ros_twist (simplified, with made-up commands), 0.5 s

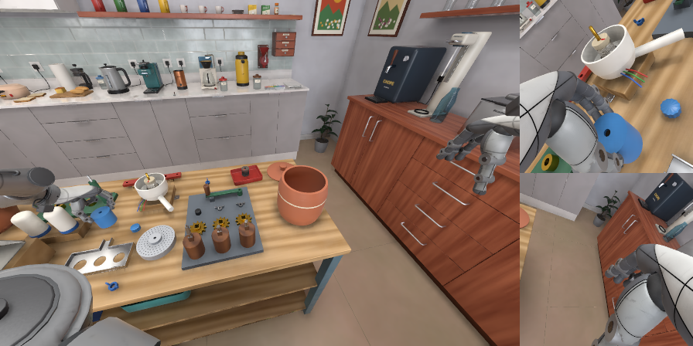R 566 -290 374, 0 0 -100, 100 0 0, 104, tips 9 -10 133, 25 112 135, 7 113 135, -11 113 131. L 358 707 94, 0 0 -100, -100 1 0, 50, tips 13 -17 134, 26 -84 135, 7 -84 135, -11 -43 65. Base. Head 18 38. Camera 135 28 609, 75 24 -62, 31 -95 0

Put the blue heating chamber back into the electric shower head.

right_twist: {linear: {x: 0.001, y: -0.001, z: -0.001}, angular: {x: 0.00, y: 0.00, z: 0.00}}
right_gripper: {position: 0.104}
right_thumb: {thumb_x: 0.000, thumb_y: 0.000, thumb_z: 0.000}
right_index: {index_x: 0.000, index_y: 0.000, index_z: 0.000}
right_middle: {middle_x: 0.000, middle_y: 0.000, middle_z: 0.000}
right_ring: {ring_x: 0.000, ring_y: 0.000, ring_z: 0.000}
left_twist: {linear: {x: 0.155, y: -0.058, z: 0.166}, angular: {x: 0.00, y: 0.00, z: 0.00}}
left_gripper: {position: 0.035}
left_thumb: {thumb_x: 0.000, thumb_y: -0.002, thumb_z: -0.002}
left_index: {index_x: 0.000, index_y: 0.000, index_z: 0.000}
left_middle: {middle_x: 0.000, middle_y: 0.000, middle_z: 0.000}
left_ring: {ring_x: 0.000, ring_y: -0.002, ring_z: -0.006}
cmd_vel: {linear: {x: 0.000, y: 0.000}, angular: {z: 0.000}}
head: {pan: 0.00, tilt: 0.00}
